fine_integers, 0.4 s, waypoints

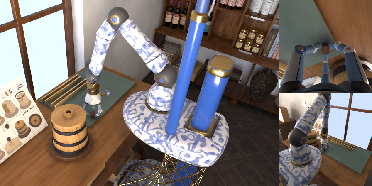R 410 93 44, 0 0 -100, -49 87 0, 25, tips 0 -20 146, 16 9 146, -20 11 146. Base. Camera -247 978 1049, 32 -73 -61, -88 -47 10
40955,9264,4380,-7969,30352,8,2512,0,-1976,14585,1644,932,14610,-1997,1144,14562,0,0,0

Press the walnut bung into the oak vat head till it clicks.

40882,9476,7405,-7972,30348,10,1012,0,-489,13875,-273,-190,13483,-126,113,13558,0,0,0
